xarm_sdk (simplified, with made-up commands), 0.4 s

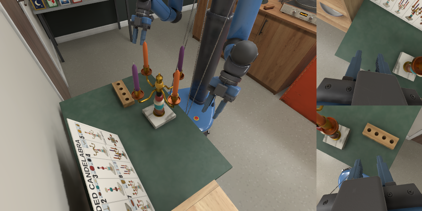R 446 -140 1044, 46 20 -87, 39 -92 0, 34. L 550 401 1030, 50 4 -87, 9 -100 0, 34. Base. Camera 950 536 1519, -45 -46 -77, -72 69 0
right.set_servo_cartesian([445.9, -140.2, 1044.5, -179.7, -30.1, 23.0])
right.set_gripper_position(312)
left.set_servo_cartesian([550.4, 401.0, 1030.1, 179.9, -30.1, 5.0])
left.set_gripper_position(312)
base.move(0.0, 0.0, 0.0)

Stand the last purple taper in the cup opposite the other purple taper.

right.set_servo_cartesian([475.9, -184.8, 1030.2, -180.1, -29.7, 20.3])
left.set_servo_cartesian([550.4, 401.1, 1030.1, 180.0, -30.1, 5.0])
